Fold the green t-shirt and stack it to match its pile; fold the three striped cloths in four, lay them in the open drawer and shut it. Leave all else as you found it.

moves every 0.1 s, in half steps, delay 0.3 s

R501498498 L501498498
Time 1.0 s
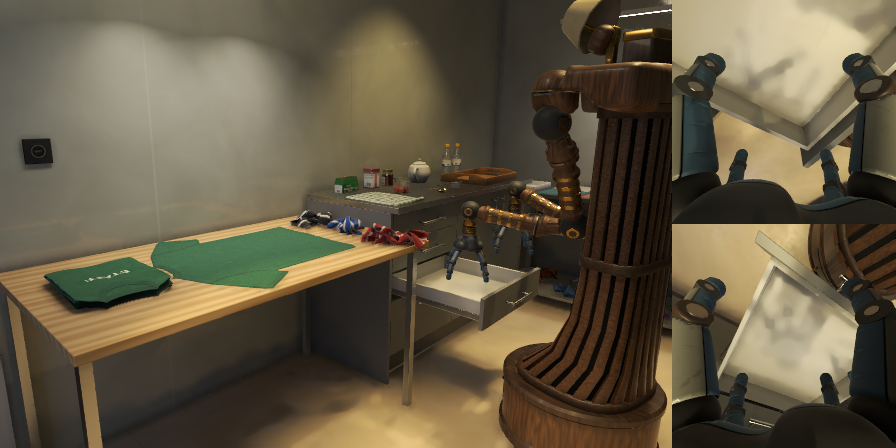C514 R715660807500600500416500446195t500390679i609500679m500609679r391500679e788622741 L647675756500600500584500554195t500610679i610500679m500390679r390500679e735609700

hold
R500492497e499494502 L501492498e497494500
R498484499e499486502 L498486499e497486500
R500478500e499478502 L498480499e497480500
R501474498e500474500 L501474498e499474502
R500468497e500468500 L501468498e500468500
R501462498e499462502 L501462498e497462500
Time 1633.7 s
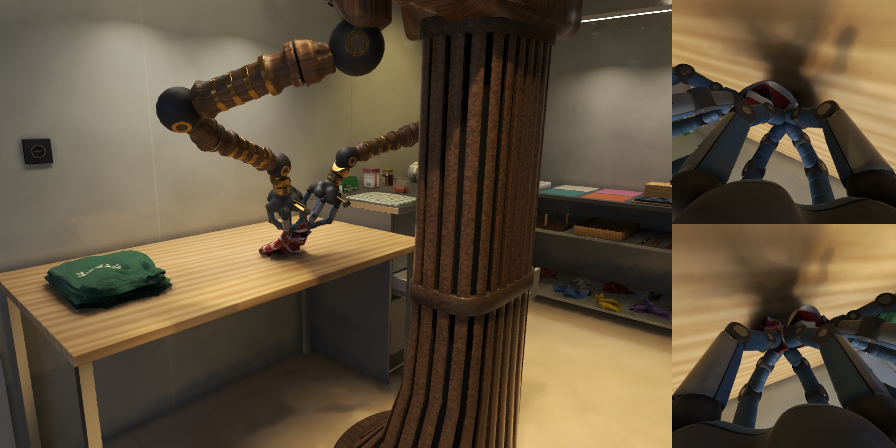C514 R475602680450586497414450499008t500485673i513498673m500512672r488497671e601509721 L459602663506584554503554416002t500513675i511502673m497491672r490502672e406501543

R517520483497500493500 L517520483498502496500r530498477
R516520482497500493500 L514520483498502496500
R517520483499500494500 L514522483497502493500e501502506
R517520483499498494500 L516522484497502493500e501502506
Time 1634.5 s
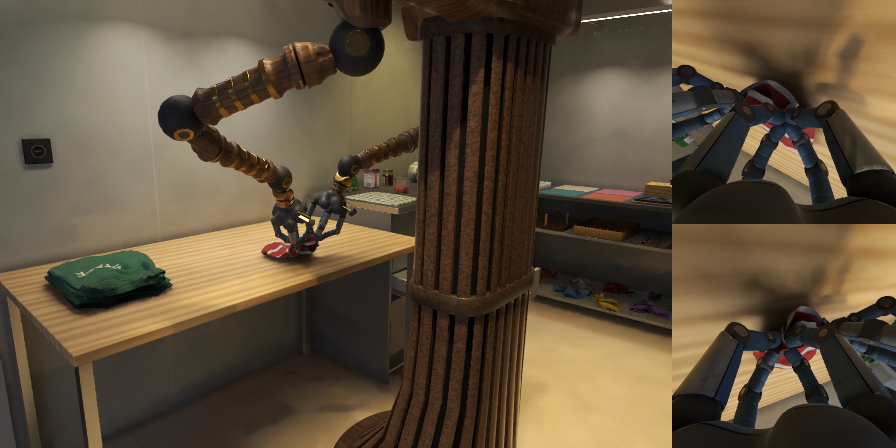C514 R482612673458590493409458500008t500485673i513498673m500512672r488497671e600513720 L466612656514585550505550414002t500513675i511501673m497491672r490502672e408505541

R513514485504500483500e456492503 L513516482503502485500
R513514482504500483500e454492502 L514516483503504485500
R514514483503500485500e460496498 L514514483502504487500
R515514486502500484500 L514516483502504487500
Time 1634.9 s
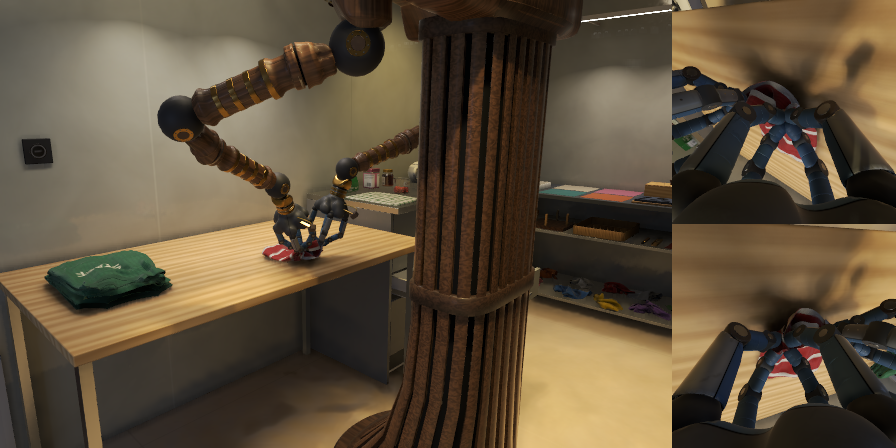C514 R486617669467594494406467500008t500485673i513498673m500512672r488497671e595513719 L470617652523584550508550414002t500513675i511501673m497491672r490502672e408506540

R514514483502500484500 L516516484503504485500
R514514483503500485500 L516516484500504486500
R513516485504500483500 L516516484500504486500
R513516485504500483500 L516516484503504485500
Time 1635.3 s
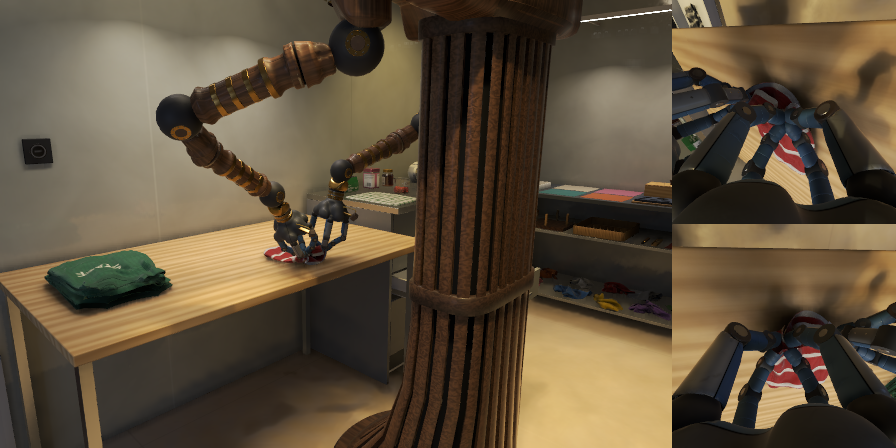C514 R489621666478598496402478499008t500485673i513498673m500512672r488497671e587512719 L473621649533579551511551415002t500513675i511501673m497491672r490502672e407504539

R514514483503500485500 L513516485502504487500
R514514483503500485500 L513514485502504487500
R515514486503500485500 L513514485502502487500e504482550
R509508491501500491500 L510508490
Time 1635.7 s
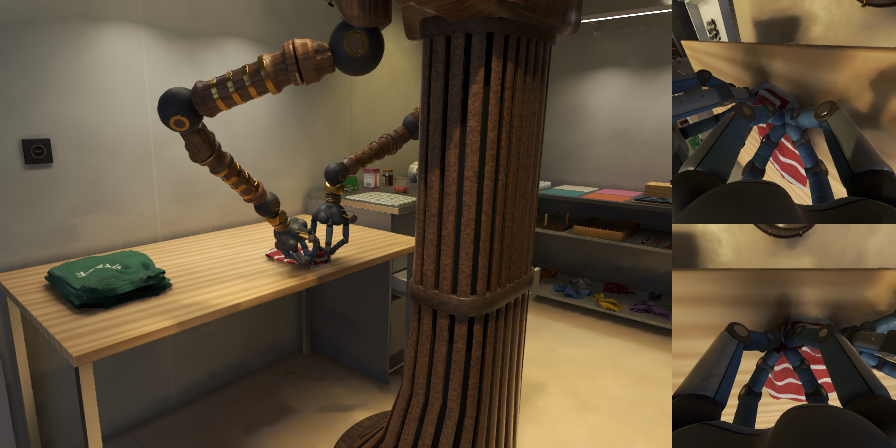C514 R492624662490600498400490499008t500485673i513498673m500512672r488497671e578513718 L476624646543574552514551415002t500513674i511501672m497491672r489502672e406500546

L506502495500502497500
R503498500 Lr531498476
hold
hold
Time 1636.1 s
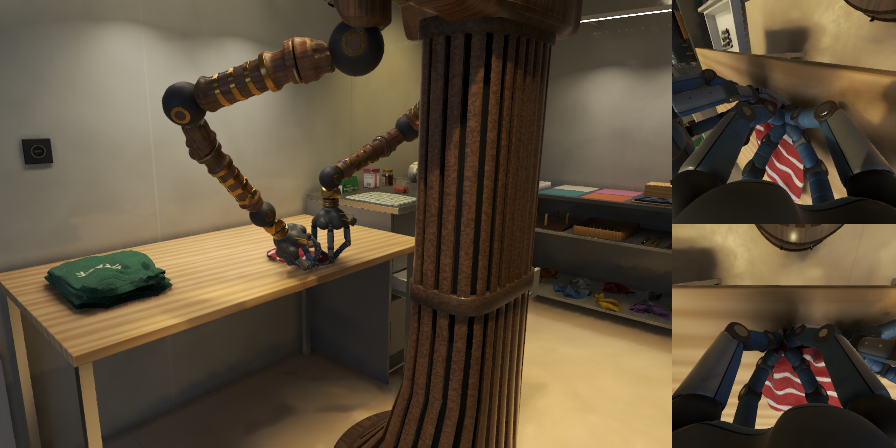C514 R495627660500600500400500499008t500485673i513498673m500512672r488497671e572515716 L479627643550570552517551416002t500513674i511501672m497491672r489502673e407497553

hold
L502498497t500481487i474499480m503526481r527498480
L502496497t500492495i488499492m503511493r513498492
L503492500t500511502i511499503m503487504r489498503
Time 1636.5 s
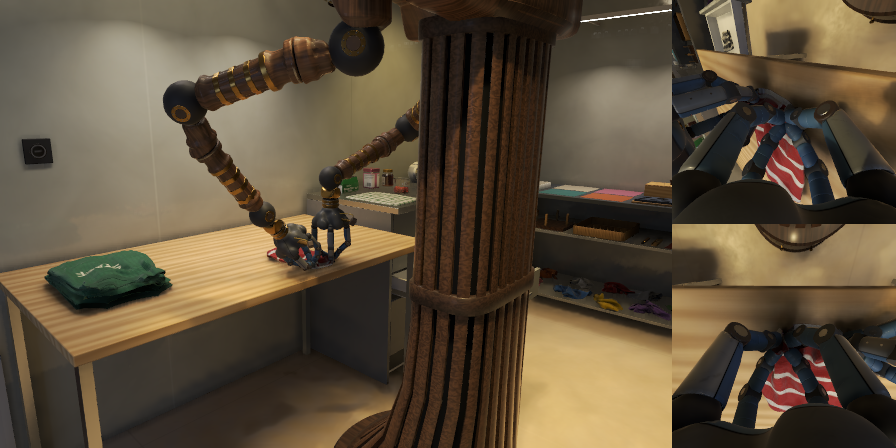C514 R495627660500600500400500499008t500485673i513498673m500512672r488497671e572515716 L479627643550569551517551415002t500513674i511501672m497491672r489502673e407496555

L503490500t500511504i513499506m503485507r487498506
L503490500t500517504i520499506m504478507r480498506
L503492500t500516502i520500504m501480504r480500504
L501494498i513500501m500487501r487500501
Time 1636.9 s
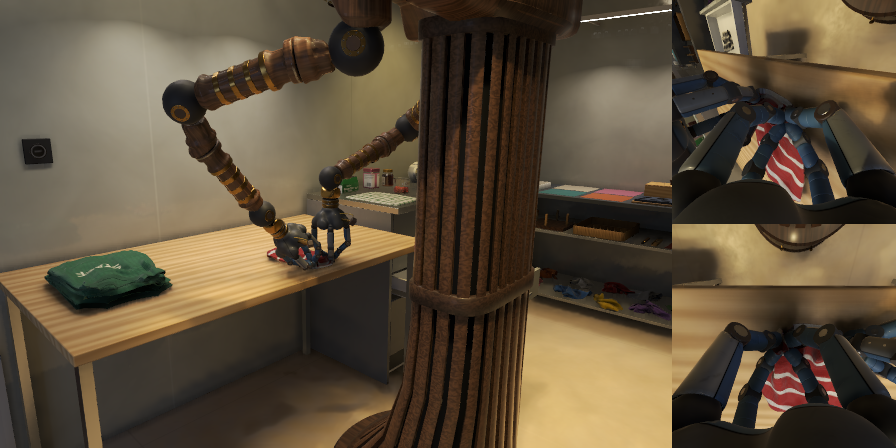C514 R495627660500600500400500499008t500485673i513498673m500512672r488497671e572515716 L479626643550569551517551415007t500516675i512501673m497489673r487501673e407495554

Lt500505500
Lm500498500
L503500500502500501500
hold
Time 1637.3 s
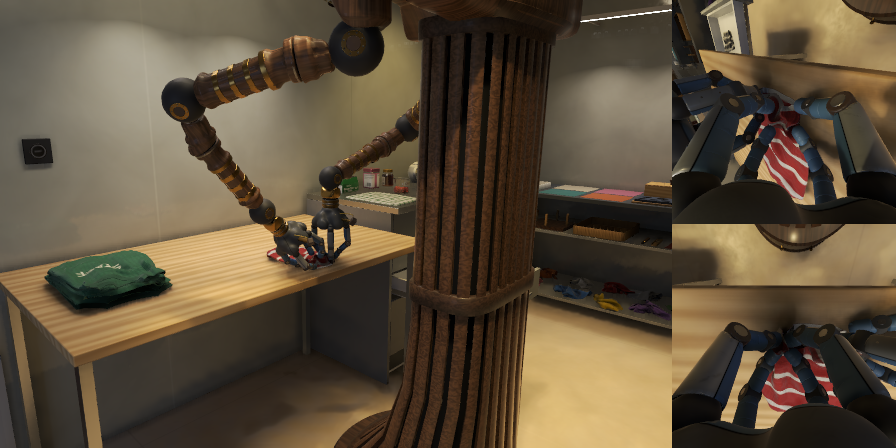C514 R495627660500600500400500499008t500485673i513498673m500512672r488497671e572514716 L479625643550569551517551415045t500533679i532500679m500468679r468500679e406494554

hold
L501498498
hold
L503498500
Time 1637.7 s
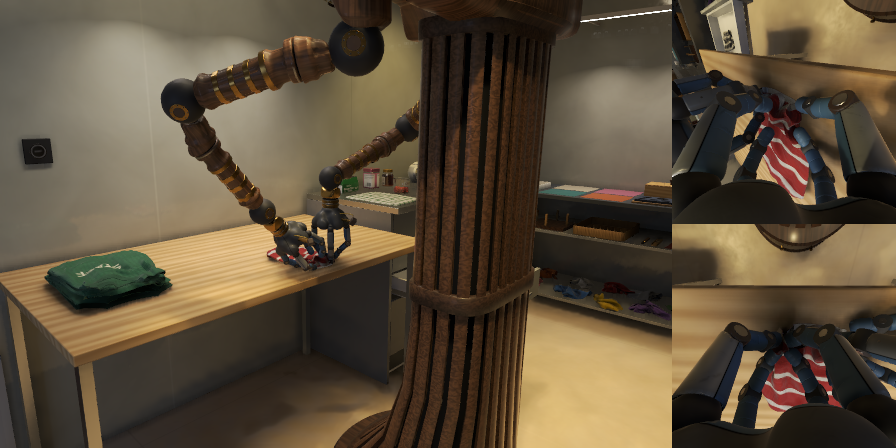C514 R495627660500600500400500499008t500485673i513498673m500512672r488497671e572515716 L479625643550569552516551416052t500536679i536500679m500464679r464500679e406495553

L504498498
hold
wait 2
R501500498 L495484494493500507500t500501500i501500500m500499500r499500500
R501502498 L486470488485500514500
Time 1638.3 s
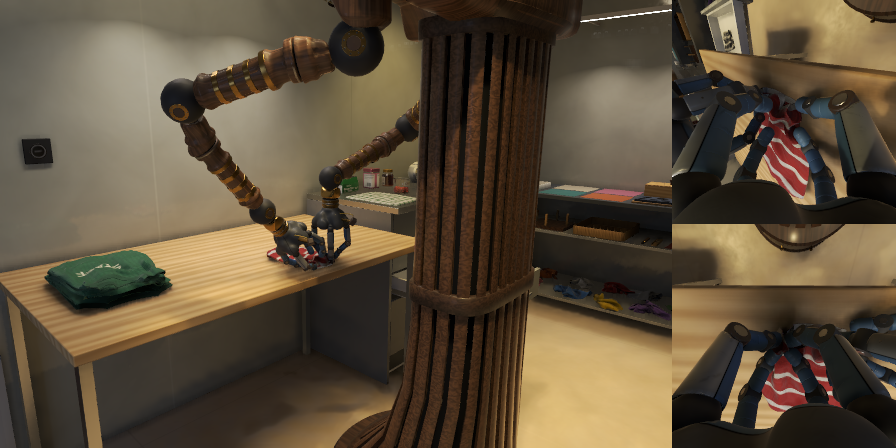C514 R495627660500600500400500499008t500485673i513498673m500512672r488497671e572514716 L479625643550569552516551416052t500536679i536500679m500464679r464500679e406495553

R503504500 L483464486483500517500
R503504500 L484466484483500517500t500501500i502500500m500498500r498500500
L485466487483500517500t500501500
R501502498 L485466487483500517500m500499500r499500500
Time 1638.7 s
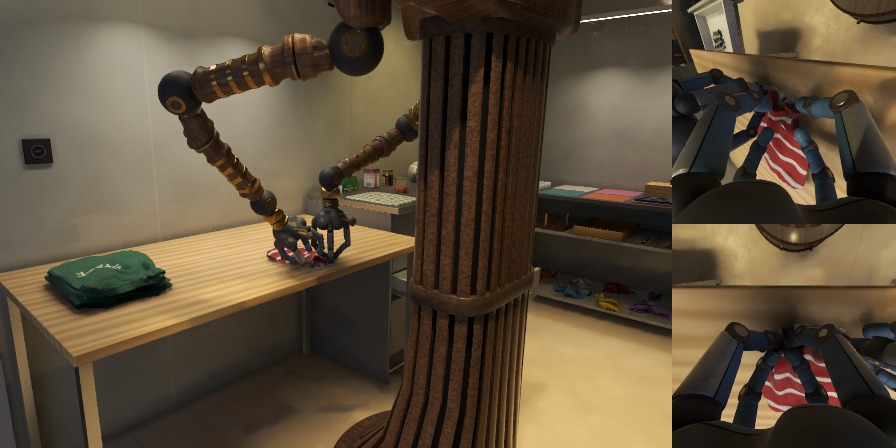C514 R495628660500600500400500499008t500485673i513498673m500512672r488497671e572515716 L477621641545576547513546412053t500537679i536500679m500464679r464500679e405490553

L485468490484500516500
R503502500 L487470491485500514500t500501500i501500500m500499500r499500500e506440546
L487470491484502516500e506452536
L487470491484500516500t500502500i501500500e505468523
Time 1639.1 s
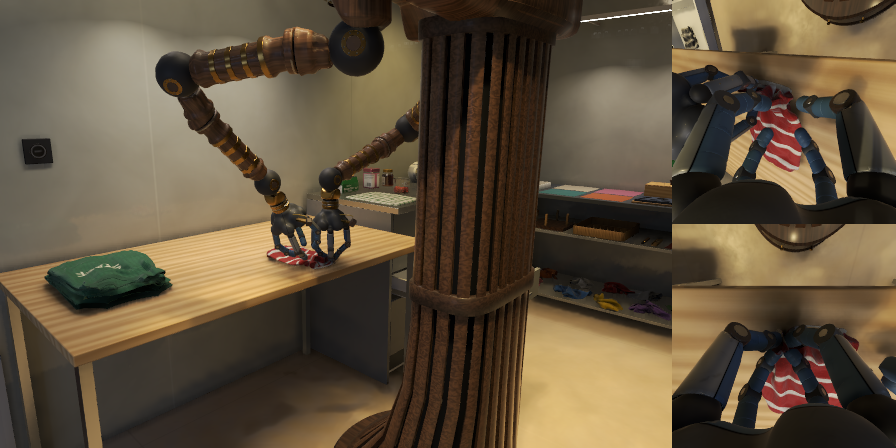C514 R495628660500600500400500499008t500485673i513498673m500512672r488497671e572515715 L472615638535586537509537407055t500537679i538500679m500462679r462500679e403479555

R501500498 L487470491485500514500m500499500r499500500e502476511
L488472489485500514500i501500500m500499500r499500500e501482508
R501502498 L487472491485500514500e501486508
L489472492486500512500e501490508
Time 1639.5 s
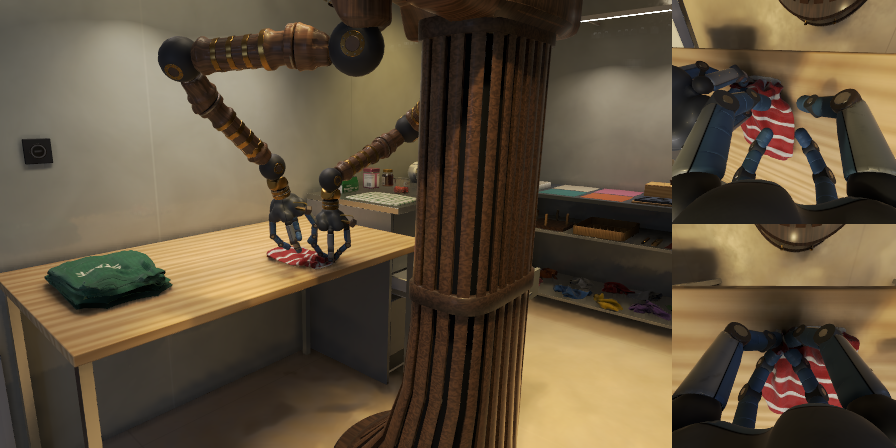C514 R495629660500600500400500499008t500485673i513498673m500512672r488497671e572515715 L468607636524594526505525403058t500539679i539500679m500461679r461500679e404469560

L493484493490500507500e501496506
hold
hold
hold
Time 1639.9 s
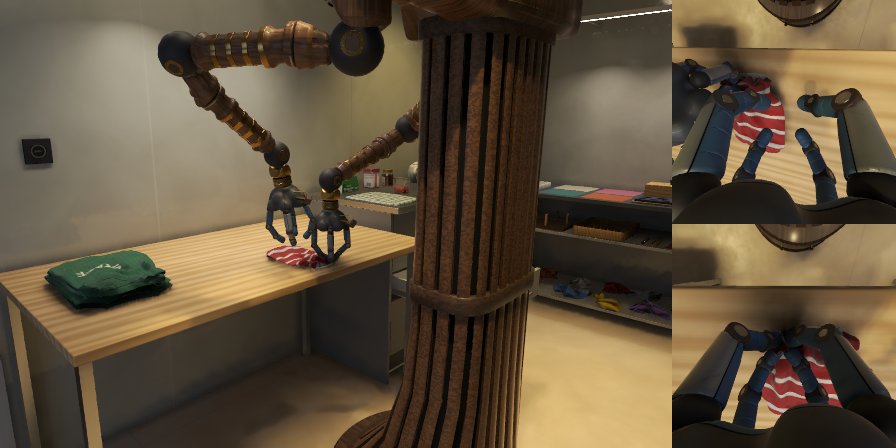C514 R495629660500600500400500499008t500485673i513498673m500512672r488497671e572515715 L465602633515598516503515401059t500540679i539500679m500461679r461500679e404466561

hold
hold
R502504497
R501508498
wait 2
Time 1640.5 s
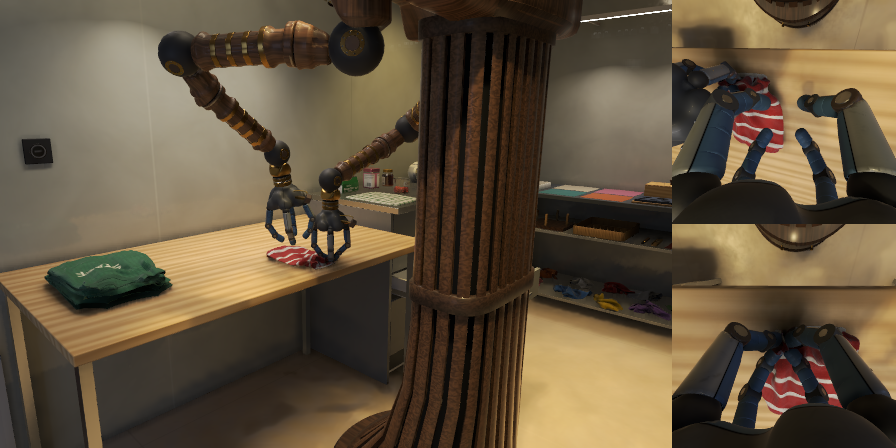C514 R495629660500600500400500499008t500485673i513498673m500512672r488497671e572515715 L464602633515598515503514401059t500540679i539500679m500461679r461500679e404466561

Rt500518488i472502480m500474481r526503482
Rt500513492i479502486m500480487r519503488
R504504498t500511494i482502489m500483490r516503491
R506504499t500506497i488502493m500490494r510503495
R507504497t500496502i503502501m500504502r496503503
R510504497t500488504i513502505m500514506r485503507
R511502498t500489504i514501505m500515506r484503507
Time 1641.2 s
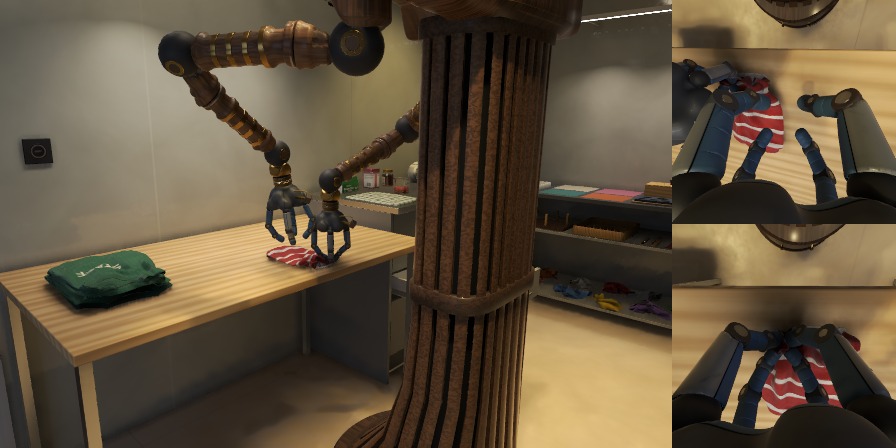C514 R495629660500600500400500499008t500484674i514498673m500512672r488497672e572516715 L464602633515598515503514401059t500540679i539500679m500461679r461500679e404466561

R508500499t500487503i517500505m500519506r480503506
R508502499t500495502m500515505r485502505
R508502499t500495501i515500504m500517504r483501504
R508504499t500498500i512500503m500514503r486500503
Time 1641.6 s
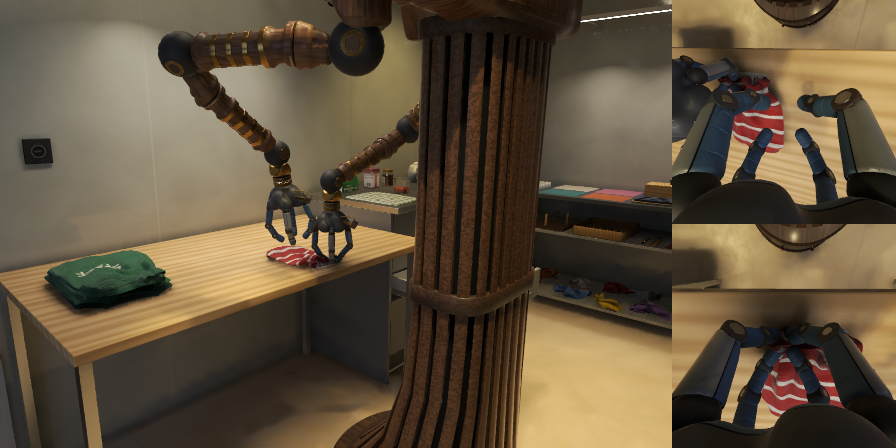C514 R496630660500600500400500499026t500475678i521500676m500521676r479499676e573516715 L464602633515598515503514401059t500540679i539500679m500461679r461500679e404466561

R507504500t500496500i513500502m500516503r486500502
R507504500t500498499i509500501m500512502r490499501
R508504499t500495499i510499500m499513501r490499500e496496502
R510504500t500496500i506499500
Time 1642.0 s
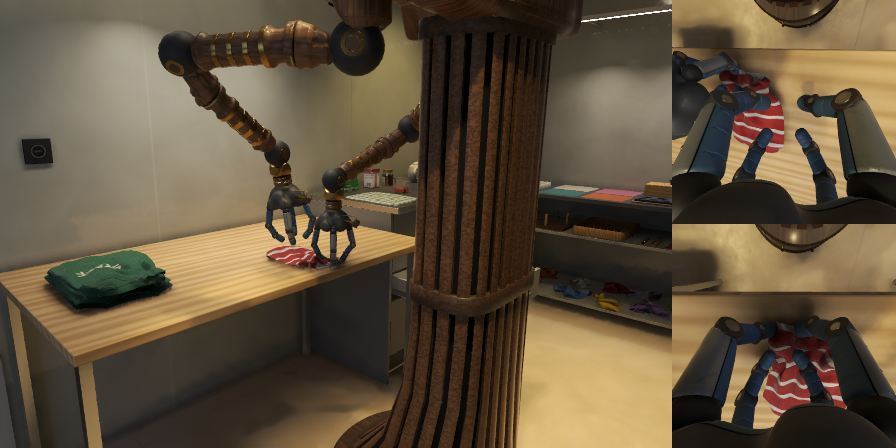C514 R498629660499600500400499499044t500468679i533500679m500532679r466501679e575516716 L464602633515598515503514401059t500540679i539500679m500461679r461500679e404466561

R507504500t500495500i506499499m500512501r493499500
R507502500t500495501i506499500m500512502r493498500
R509502501t500496500i504499500r495498500
R509500501t500495500i504499500m501512502
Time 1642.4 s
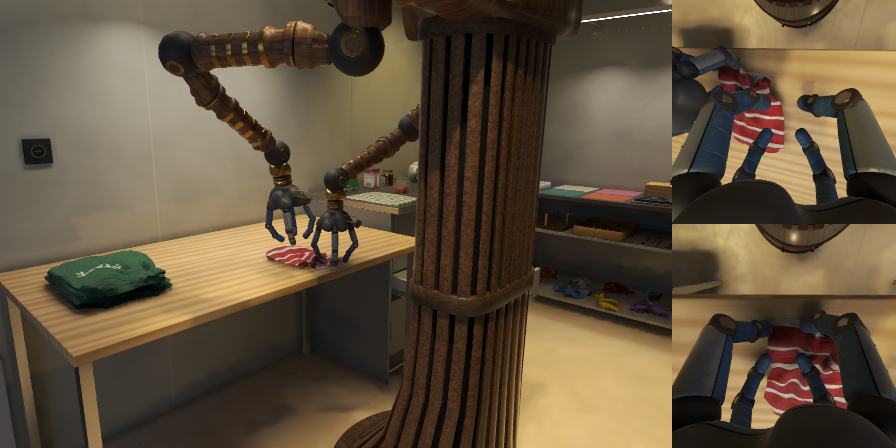C514 R499629660499600500400499499059t500463678i544500680m499541678r455501679e575515716 L464602633515598515503514401059t500540679i539500679m500461679r461500679e404466561

R507500500m500510502r504500500
R507502500t500495500i501500500m500509502r503501500
R507502500t500497500i498501500m500507501
R507500500i497501500m500505501
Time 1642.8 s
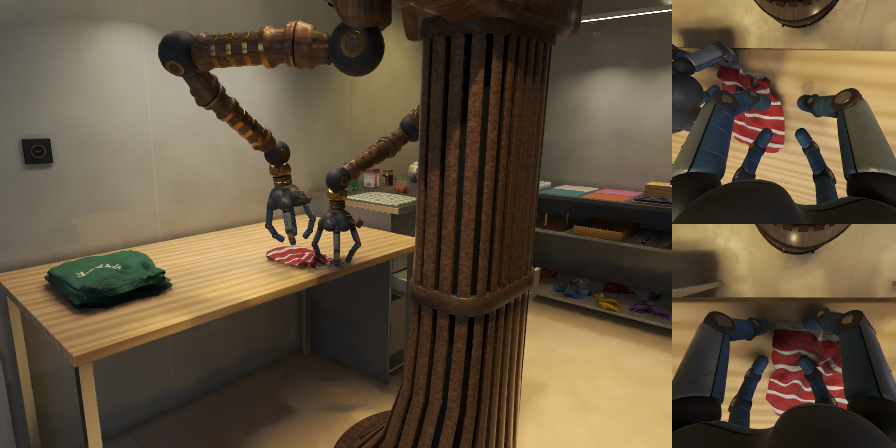C514 R501629660499600500400499499071t500458679i549500679m500548679r450499679e577515717 L464602633515598515503514401059t500540679i539500679m500461679r461500679e404466561

Rm500503501
Ri498500500m500500501
Rm500499501
Rm500498501
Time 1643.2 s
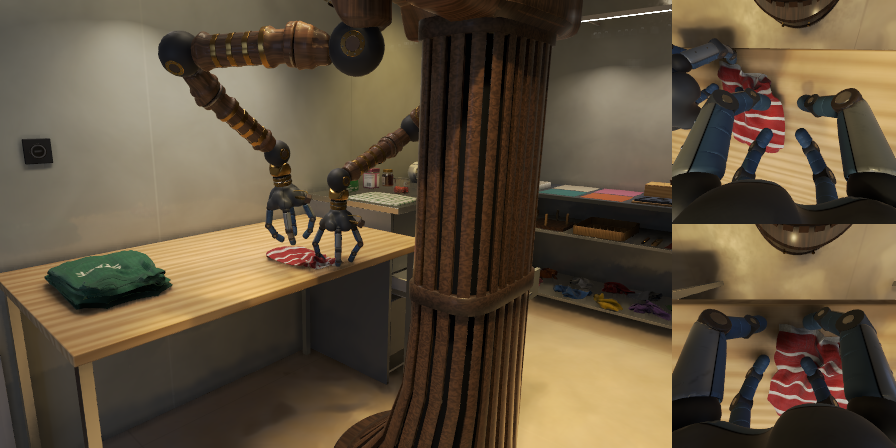C514 R502629660499600500400499499081t500453679i549500679m500554679r453500679e578515717 L464602633515598515503514401059t500540679i539500679m500461679r461500679e404466561

R503498500m500497501
R503480500m500496500 L503496500498496503500
R503460500m500495500 L503494500494490505500
R503450500m500496499 L503492500492488504500
R502450501500498500500m500497499 L503492500492488504500
